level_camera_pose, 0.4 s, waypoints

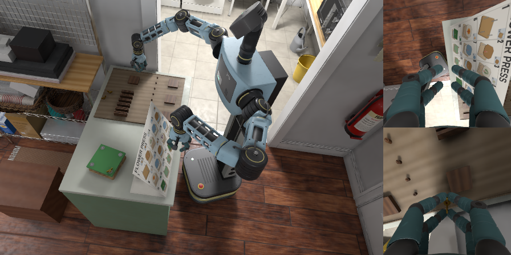R -233 1208 1264, 0 100 0, -93 0 37, 0, tips 19 -7 130, 19 7 130, -19 6 131, -19 -7 131. L 36 990 567, 1 100 0, -97 1 25, 15, tips 18 15 131, 19 -16 131, -19 -15 131, -19 16 131. Base. Camera 2142, 8 83 56, 100 -9 0
R442802566500600500407500537000t500500500i500500500m500500500r500500500 L509748392501600500403501525015t500500500i500500500m500500500r500500500 B500500500

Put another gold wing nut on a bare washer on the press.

Rt500507497i500487494m500484492r500515492 B508526566
